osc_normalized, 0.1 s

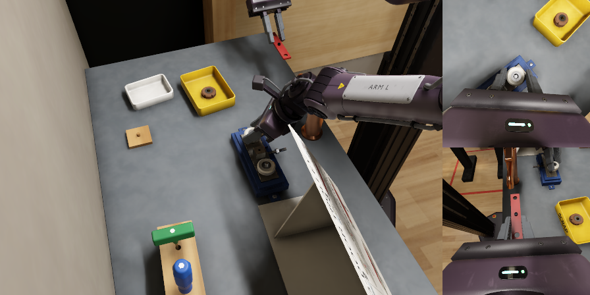R 257 -143 124, -5 75 -66, 100 6 0, 21. L 402 118 63, 43 -36 -83, -64 -77 0, 41. Base. Camera 612 704 774, -14 -61 -78, -97 24 -2

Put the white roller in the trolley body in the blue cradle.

[0.000, 0.000, 0.000, 0.000, 0.000, 0.000, 1.00, 0.000, 0.003, -0.016, 0.000, 0.000, 0.000, 0.44, 0.000, 0.000, 0.000]
